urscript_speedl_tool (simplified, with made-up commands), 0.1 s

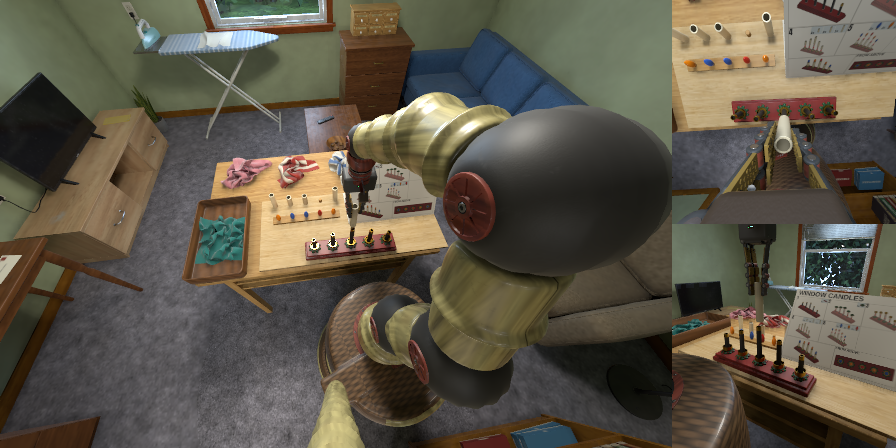R 65 626 439, 0 100 0, 99 0 12, 23. Camera 925, 0 85 52, 100 0 0

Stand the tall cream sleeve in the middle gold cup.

speedl(in_tool([-0.018, 0.002, 0.035, 0.04, 0.00, 0.00]), a=5)
rq_move(230)
